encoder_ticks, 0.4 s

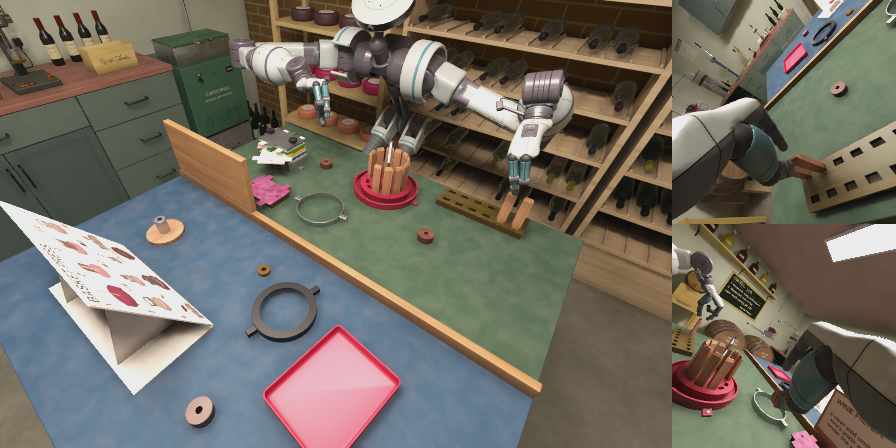R joints 129 47 -86 130 29 -28 68, 654 107 194, 38 60 -70, 39 59 71, 24, tips 21 27 153, 22 89 154, 8 54 93. L joints 20 73 50 108 63 -87 2, 579 725 153, 4 27 -96, -99 -11 -7, 8, tips 22 -38 153, 23 -78 155, 9 -54 92. Torso joints 274. Base. Camera 1450 779 660, -58 -45 -67, -62 79 1
3517,2583,1069,3524,2374,1727,2820,24,21,27,153,22,89,154,8,54,93,2274,2883,2621,3280,2761,1061,2068,8,22,-38,153,23,-78,155,9,-54,92,274,0,0,2048

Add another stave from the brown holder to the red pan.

3517,2583,1069,3524,2374,1727,2820,23,22,27,153,22,89,155,8,54,93,2265,2864,2611,3292,2740,1073,2071,7,22,-39,153,24,-75,155,9,-53,92,274,0,0,2048
